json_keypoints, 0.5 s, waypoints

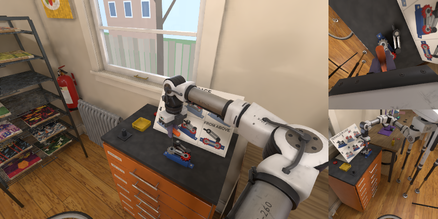R 742 -116 151, 1 1 -100, 49 -87 0, 15. Base. Head -8 33. Camera 258 -12 595, 83 -12 -55, -14 -99 0
{"arm": {"points": [741.2, -116.4, 270.7, 733.4, -100.3, 150.8, 750.5, -131.0, 150.7]}, "base": [0.0, 0.0, 0.000], "head": [-0.138, 0.577]}

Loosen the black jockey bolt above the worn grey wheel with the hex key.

{"arm": {"points": [740.5, -118.1, 270.7, 747.9, -109.7, 150.8, 735.5, -125.6, 150.6]}, "base": [-0.5, 0.1, 0.000]}
